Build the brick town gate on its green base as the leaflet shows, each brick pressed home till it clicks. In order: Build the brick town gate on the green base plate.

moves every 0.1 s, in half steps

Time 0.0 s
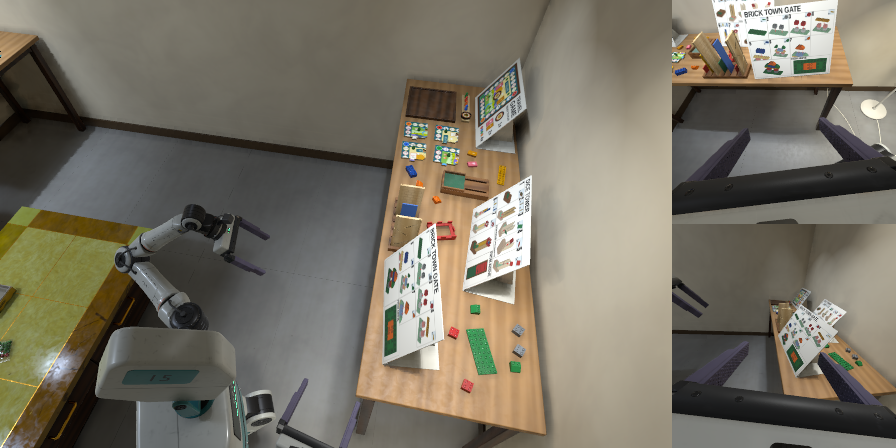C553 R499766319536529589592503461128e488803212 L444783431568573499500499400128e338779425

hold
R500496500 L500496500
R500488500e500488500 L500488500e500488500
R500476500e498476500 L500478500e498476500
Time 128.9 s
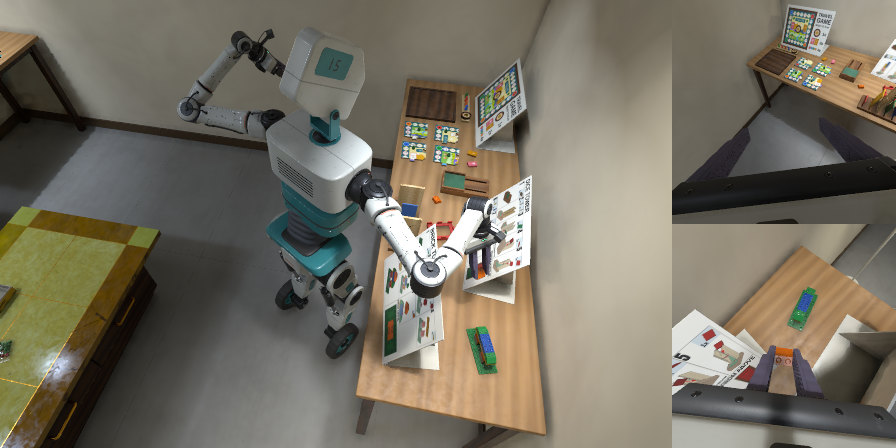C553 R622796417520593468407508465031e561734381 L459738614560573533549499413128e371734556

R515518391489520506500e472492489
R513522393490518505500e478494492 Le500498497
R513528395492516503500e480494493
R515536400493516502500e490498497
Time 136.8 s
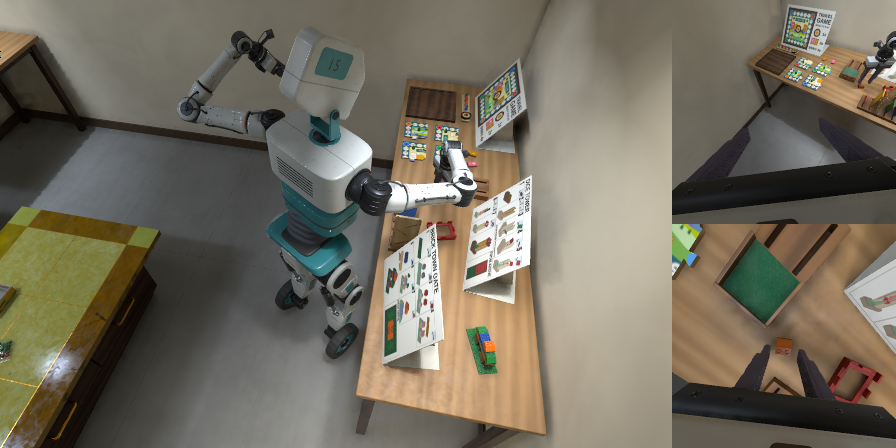C553 R615838546500600500533500406050e605752474 L460738614560573533549499413128e371734556

R502516501
R502532501
R502538501
R500534500
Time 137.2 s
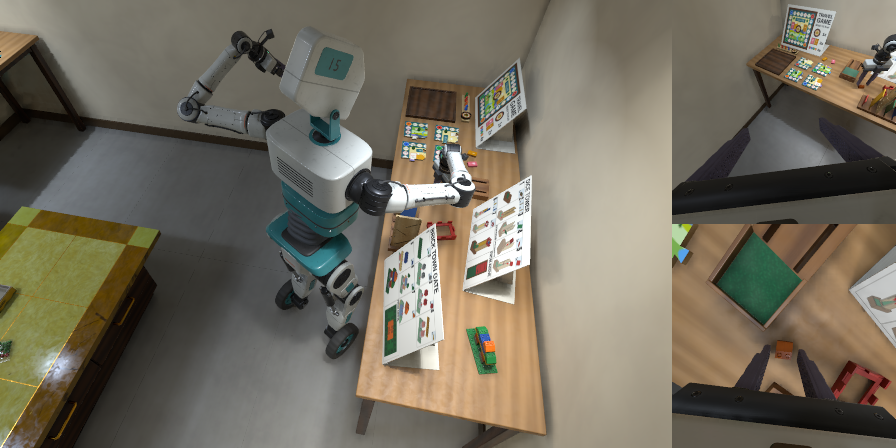C553 R616843546500600500533500406050e604755475 L460738614560573533549499413128e371734556

R500528500
R500520500
R500510500
hold
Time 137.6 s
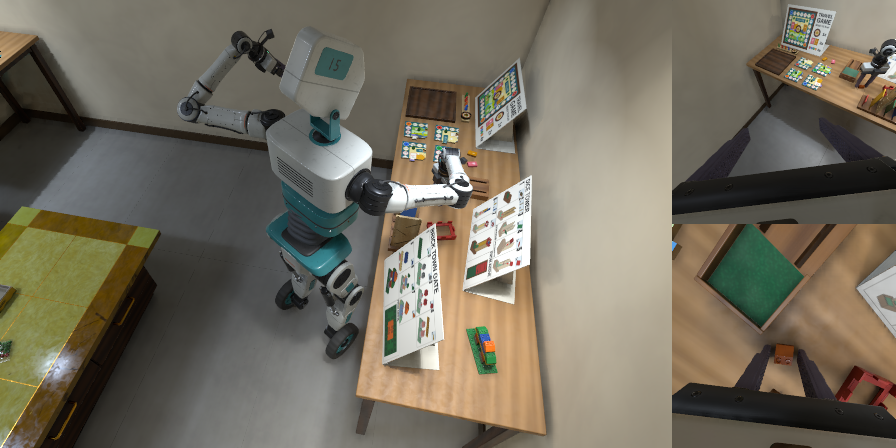C553 R616848546500600500533500406050e604757476 L460738614560573533549499413128e371734556

R500500500
R500500500500500500460
R500500500500500500460
R500500500500500500460
hold
R500500500500500500461
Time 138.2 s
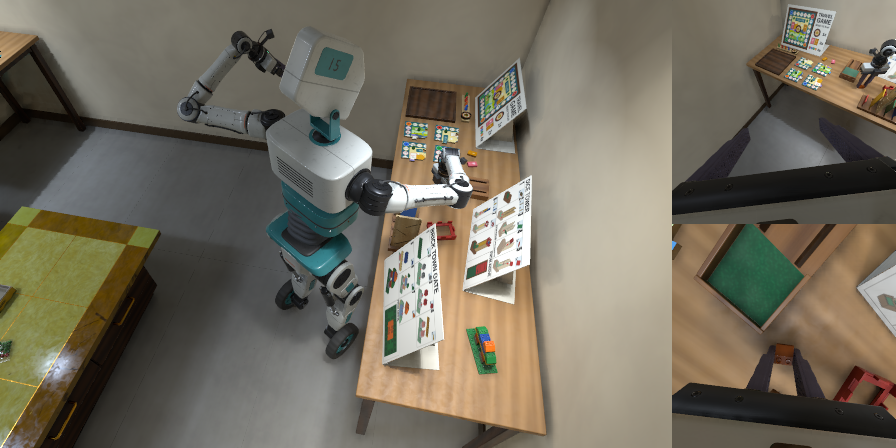C553 R616848546500600500533500406031e604757476 L460738614560573533549499413128e371734556

hold
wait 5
R501472498500498500500
R501442496500496500500
R502420483501490498500
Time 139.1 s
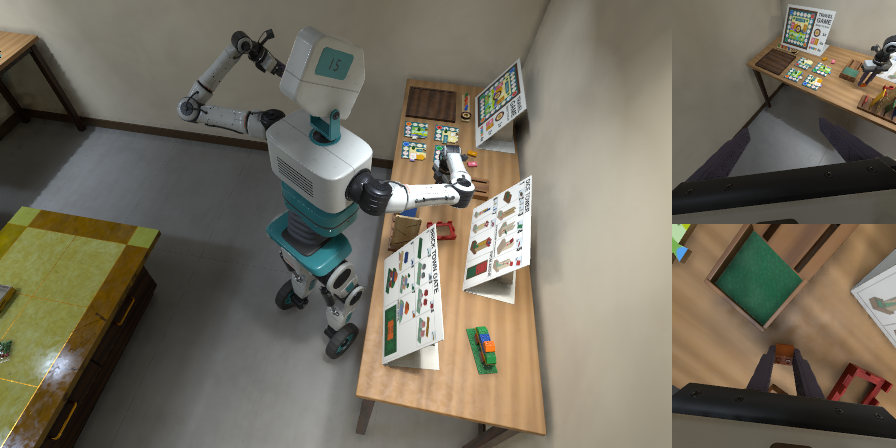C553 R616842546501600500535500406031e605754474 L460738614560573533549499413128e371734556

R503412466501486498500
R504412446501484498500
R506422429503482497500
R508438414505480494500e511458396
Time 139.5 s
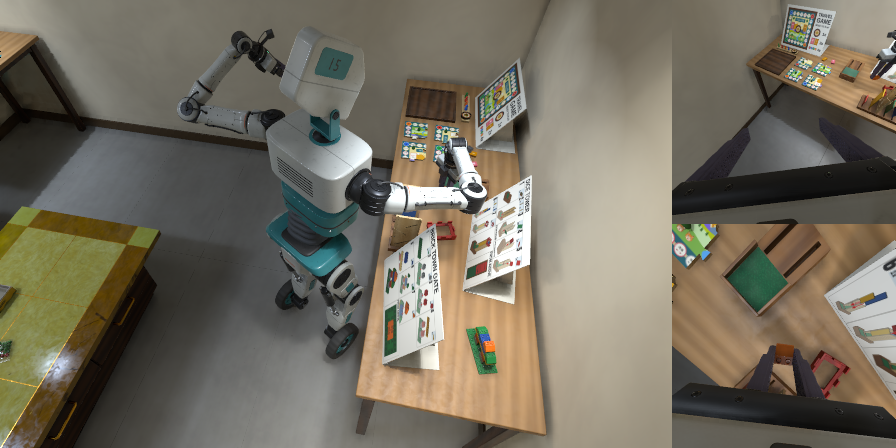C553 R617823535503600503546501411031e609745459 L460738614560573533549498413128e371734556

R511450404505480491500e500466389 Le501496498
R511464398503480487500
R512472394503478484500
R512480394502476483500
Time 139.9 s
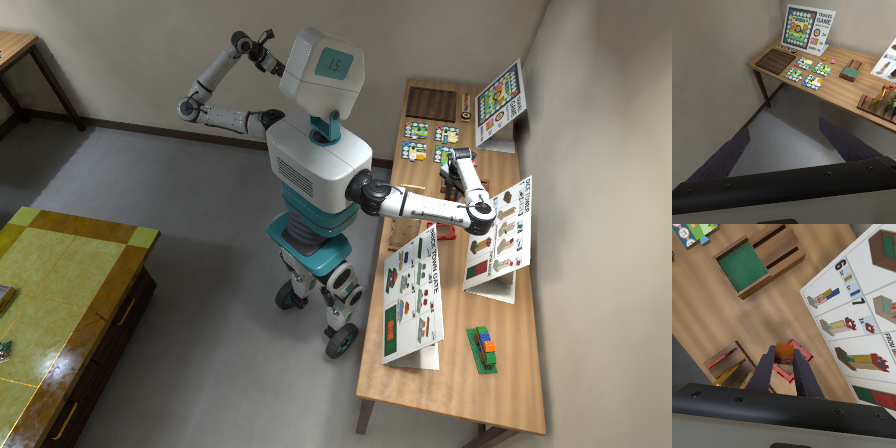C553 R619814513513599508560499420031e607739433 L460738614560573533549498413128e371734556

R512482394500476482500
R512486391494476482500
R513490390492476482500
R513492390489478485500
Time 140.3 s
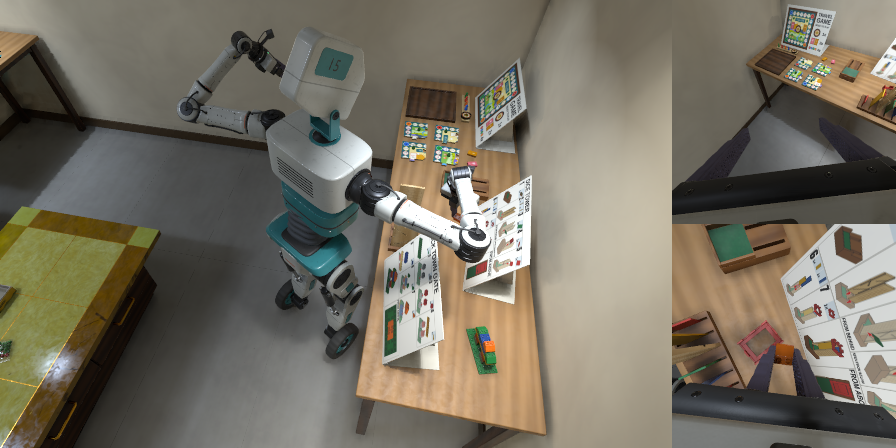C553 R622811489525596510573488432031e596738408 L460738614560573533549498413128e371734556

R512494389486478488500
R510496387482478493500
R507496387481476497500
R506498389482476503500e428496443
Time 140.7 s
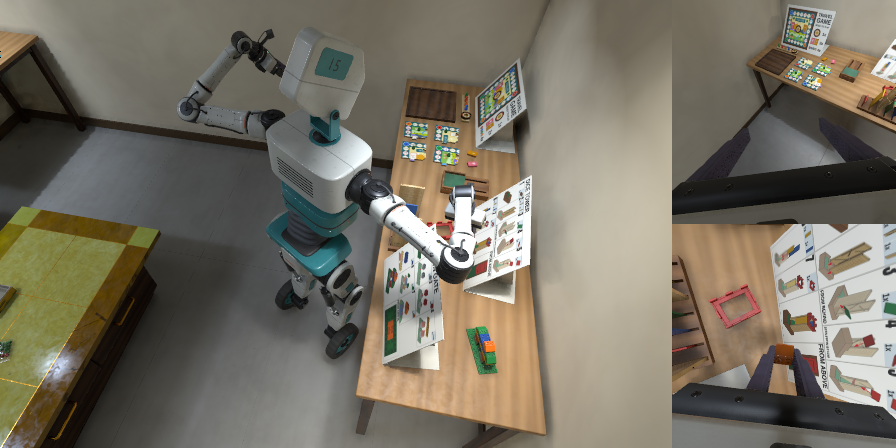C553 R624810465530595504582477448031e579735391 L460738614560573533549498413128e371734556

R506500389482478508500
R506502389484476513500
R504504388486476517500
R503504389490476518500e449494477
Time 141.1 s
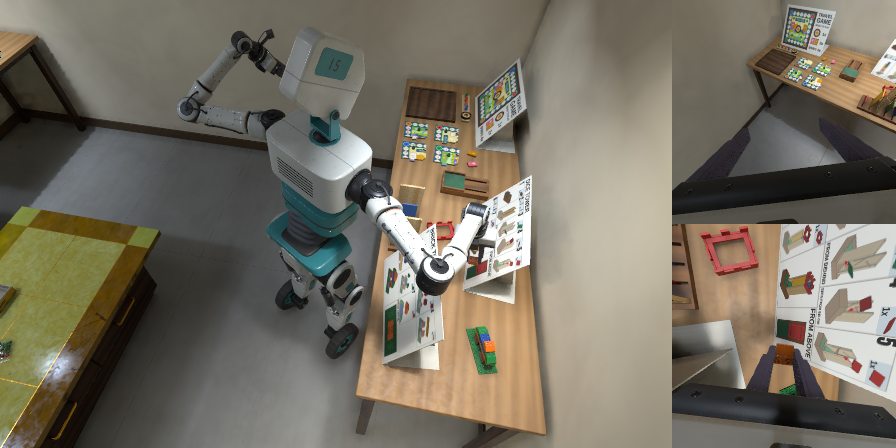C553 R625810440521598498592479467031e565733383 L460738614560573533549498413128e371734556

R502504391493476518500e453496481
R502506391496476517500e462496486
R502508391497478516500e469498490
R503510392498478514500
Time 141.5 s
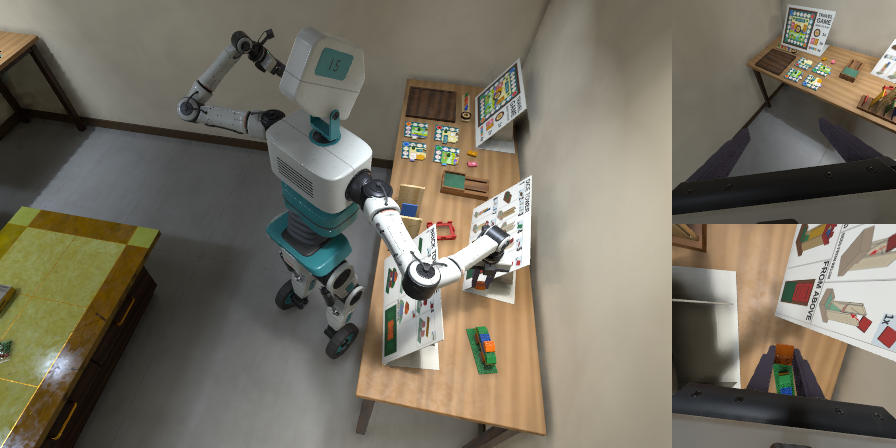C553 R626811416508600498598491484031e556733379 L460738614560573533549498413128e371734556

R505512393501478511500
R505518393502480510500
R505526396502482507500e498508499
R506540407500482503500e503514500
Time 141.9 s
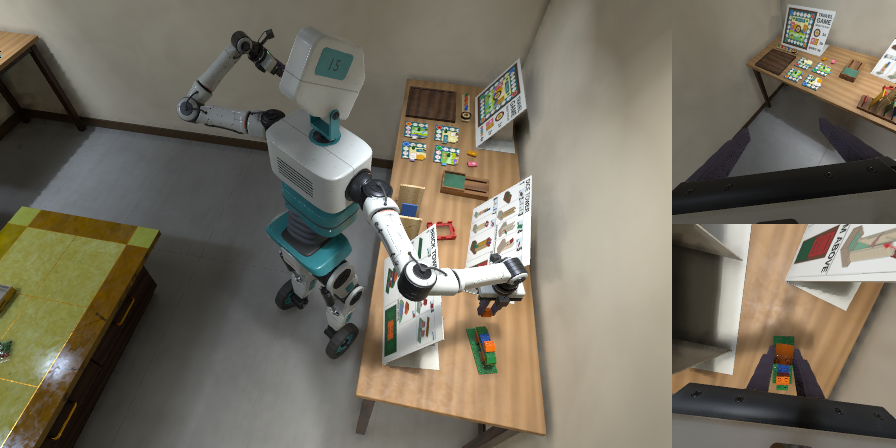C553 R627815392501600501600499499031e554733379 L459738614560573533549498413128e371734556

R506552423499484502500e511516502
R505554451497490500500
R503550479498494499500
R501530493
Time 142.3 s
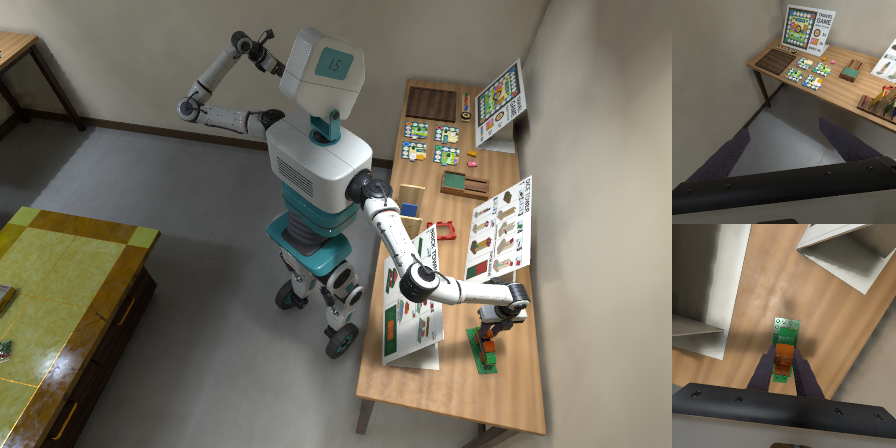C553 R627827381500600500600500507031e556736379 L460738614560573533549498413128e371734556

hold
hold
hold
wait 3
R501502496
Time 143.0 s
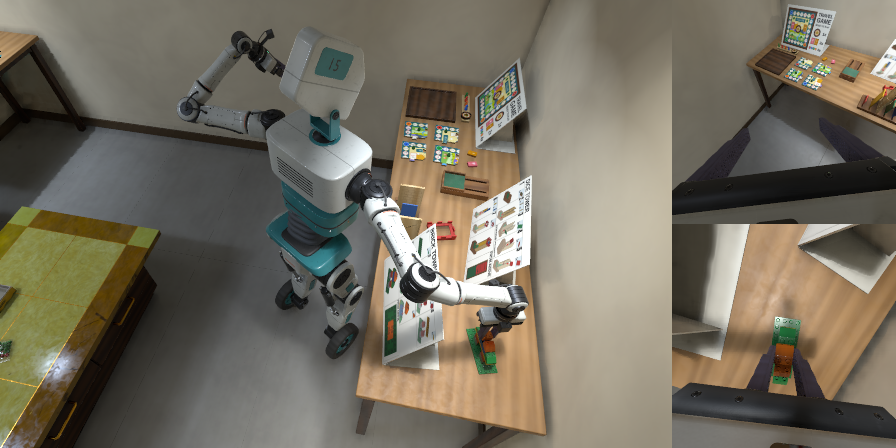C553 R627828380500600500600500507031e556736379 L460738614560573533549499413128e371734556

R504502493
R505502494
R503502497
R501502498
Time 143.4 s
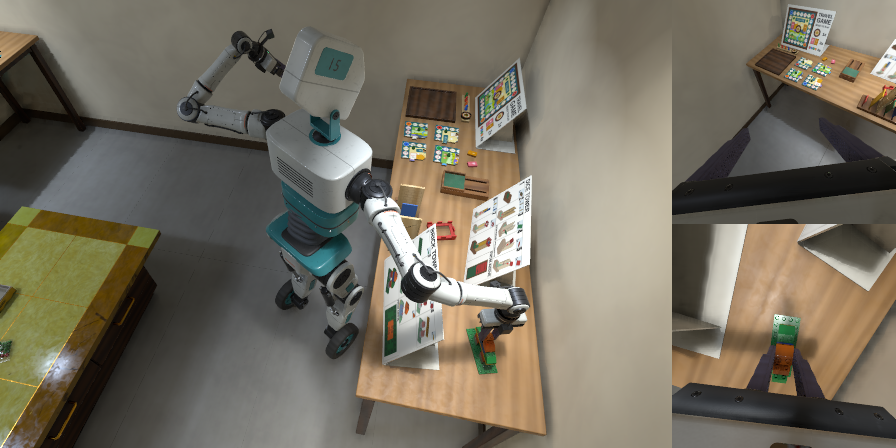C553 R628828379500600500600500507031e557736380 L460738614560573533549499413128e371734556

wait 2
R498500499
R498502499
R498506499
R500510500
R500512500
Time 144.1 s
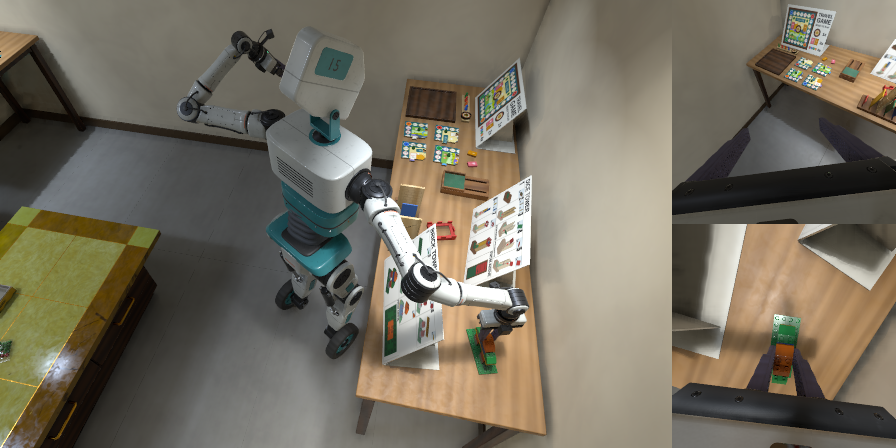C553 R628829379500600500600500507031e557737380 L459738614560573533549498413128e371734556

R500514500
R500522500
R500524500
hold
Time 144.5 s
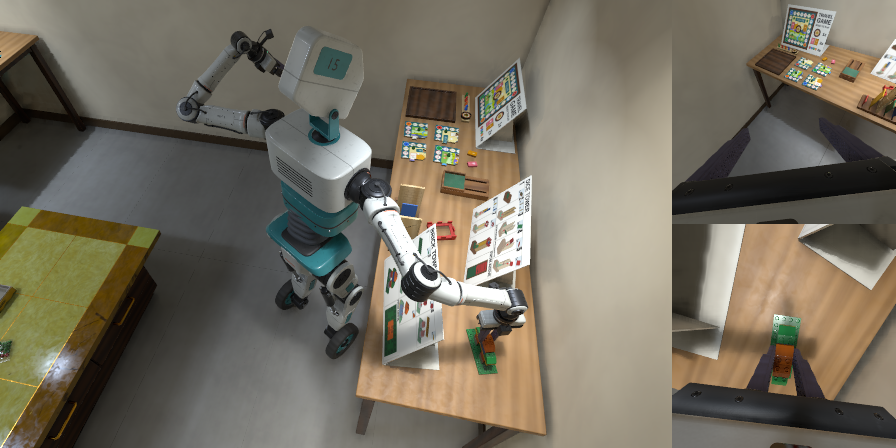C553 R628830379500600500600500507031e558737380 L459738614560573533549498413128e371733556

R500524500
hold
hold
R500512500
R500500500500500500515e494504498
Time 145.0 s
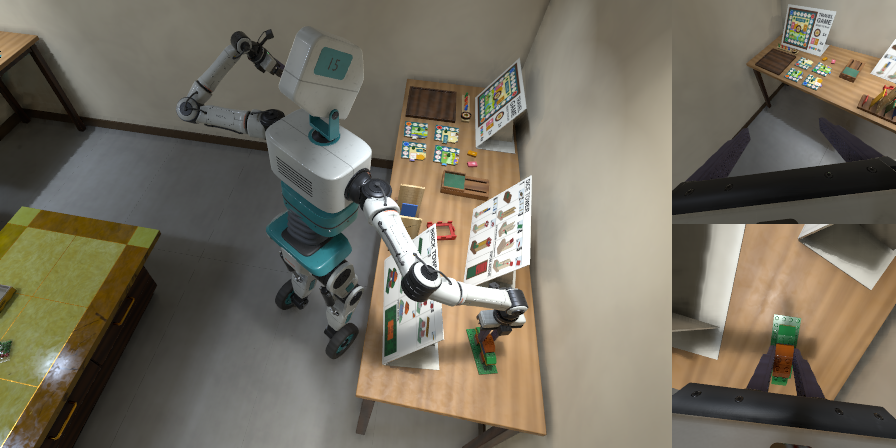C553 R628830379500600500600500507031e558737380 L459738614560573533549498413128e371734556

R500498500
hold
hold
hold
hold
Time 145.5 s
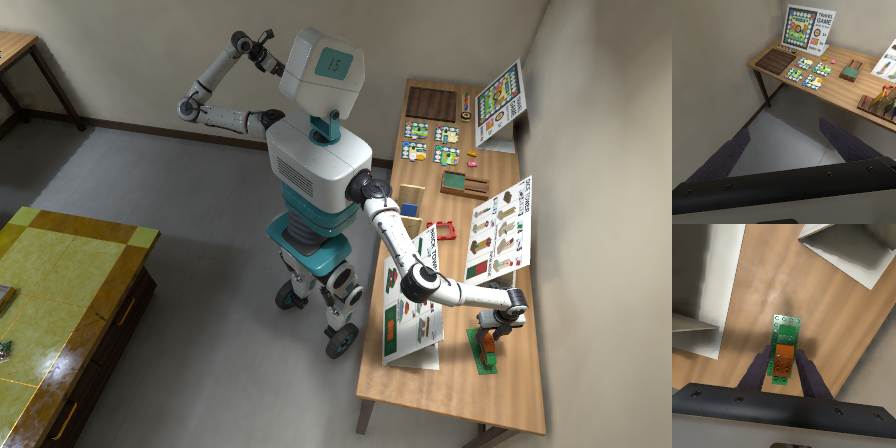C553 R628830379500600500600500507046e557737380 L460738614560573533549498413128e371734556

R499476502498500499504
R493450505497500497500
R481434513494500492500
R470428522490500487500e434476485
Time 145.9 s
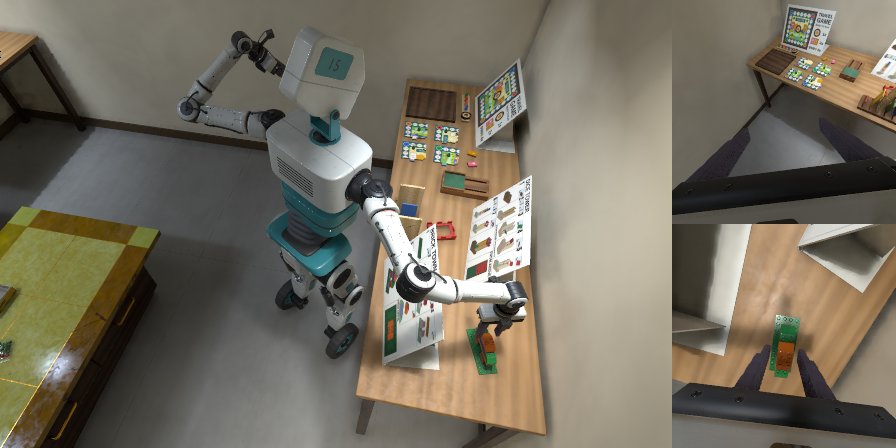C553 R626821380504600497600497508050e551733378 L460738614560573533549499413128e371734556

R460426531487500484500e421474487
R453428536486500483500e420476492
R452434538487500484500
R453442536490500487500
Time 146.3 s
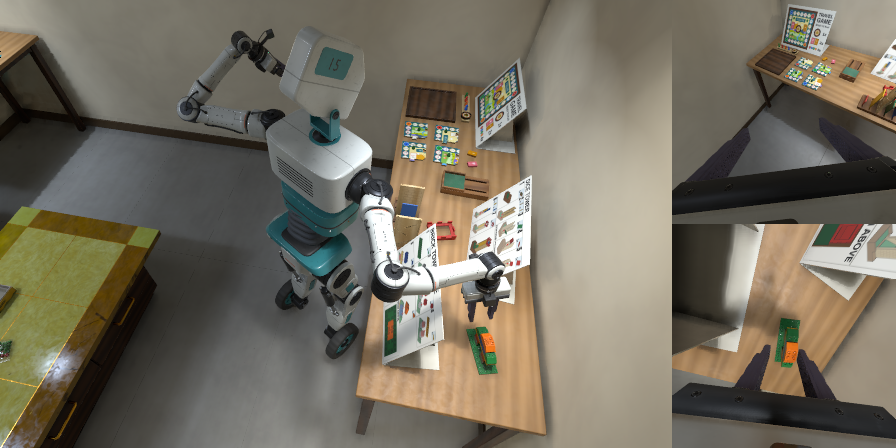C553 R617805388517598487598484509050e534728376 L459738614560573533549499413128e371733556

R460456531495500493500
R469468524497500497500
R484484513
hold
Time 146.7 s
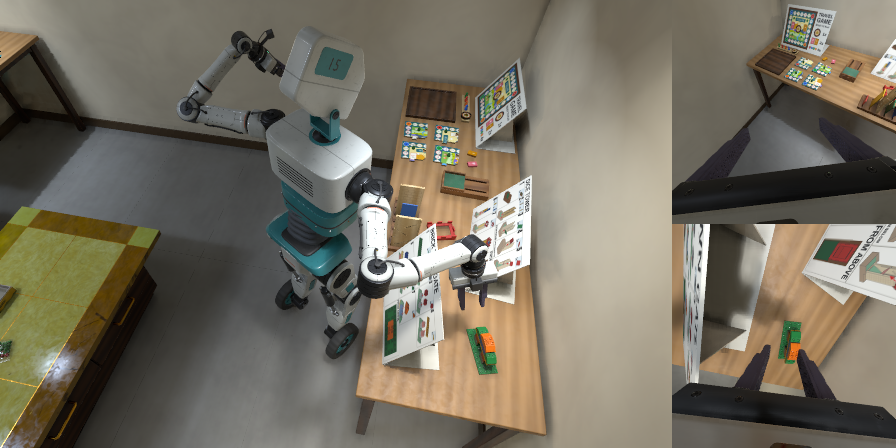C553 R610797393521596483598480509050e526724377 L459738614560573533549499413128e371733555

hold
hold
hold
hold
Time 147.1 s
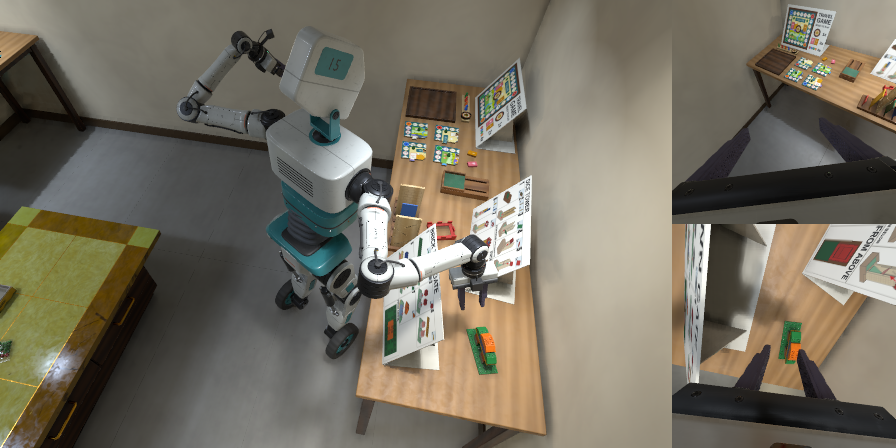C553 R610797393521596484598481509050e526724377 L460738614560573533549499413128e371733555

hold
hold
hold
hold
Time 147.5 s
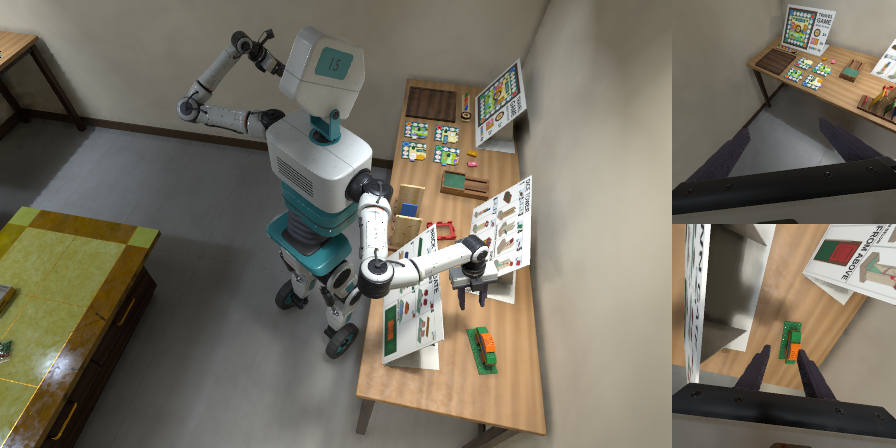C553 R610797393521597484598481509050e526724377 L460738614560573533549499413128e371733555

hold
hold
hold
hold
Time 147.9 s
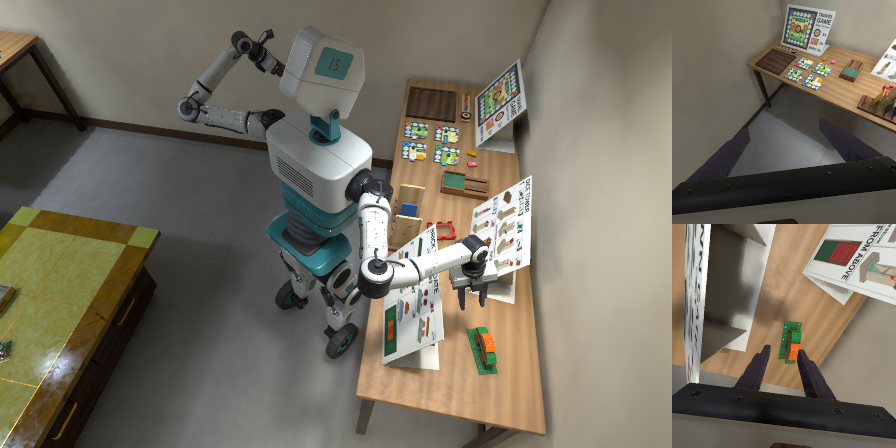C553 R610797393521597484598481509050e526724377 L460738614560573533549499413128e371733555

done
